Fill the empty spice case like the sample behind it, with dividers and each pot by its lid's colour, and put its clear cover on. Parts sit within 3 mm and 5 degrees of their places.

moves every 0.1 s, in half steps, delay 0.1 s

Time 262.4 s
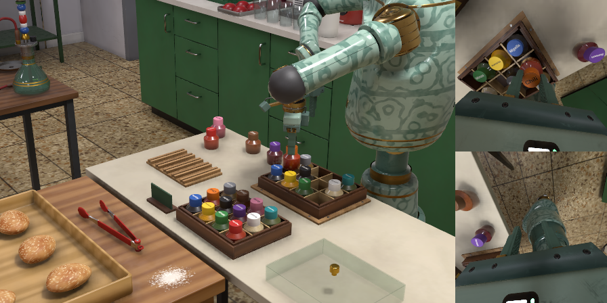C525 R564709766499600500578500562043e576630833 L547710697500600500516500599033e537635629

R500500500
hold
L500500500
L500504500
L500510500
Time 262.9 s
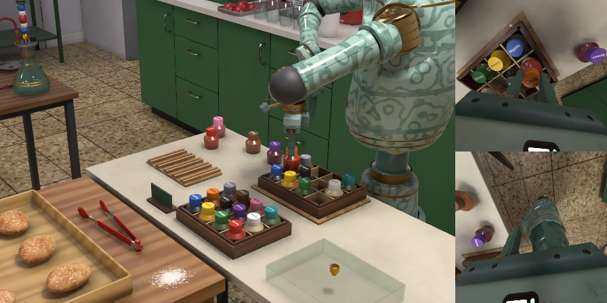C525 R564709766499600500578500562043e576630833 L547710697500600500516500599033e537635628

L500514500
L502518499
L502524499
L501528502
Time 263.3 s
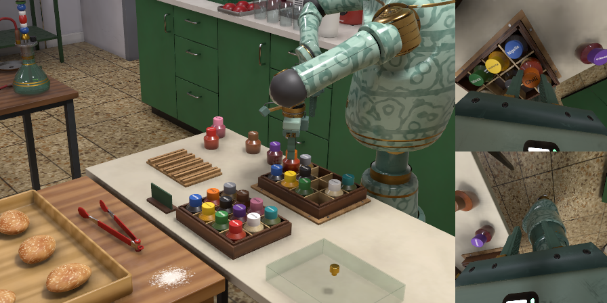C525 R564709766499600500578500562043e576630833 L547714696500600500516500599033e538637629

L501532502
L500528500
L502518499
L502508499
